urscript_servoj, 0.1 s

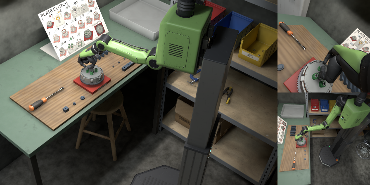R joints 17 2 81 -61 3, 585 -173 966, 0 0 -100, 100 -6 0, 4, tips 19 33 106, 18 59 109, 7 44 73, -10 41 65. Torso joints 928. Base. Camera -223 1238 2317, 24 -68 -69, -93 -37 4
servoj([0.2898, 0.0332, 1.4103, -1.0583, 0.0582])
rq_move(245)
set_thumb([0.019, 0.033, 0.106])
set_index([0.018, 0.059, 0.109])
set_middle([0.007, 0.044, 0.073])
set_ring([-0.010, 0.041, 0.065])
set_torso([0.928])
set_base([0.000, 0.000, 0.0000])

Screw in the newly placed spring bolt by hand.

rq_move(248)
set_thumb([0.009, 0.034, 0.106])
set_index([0.026, 0.057, 0.108])
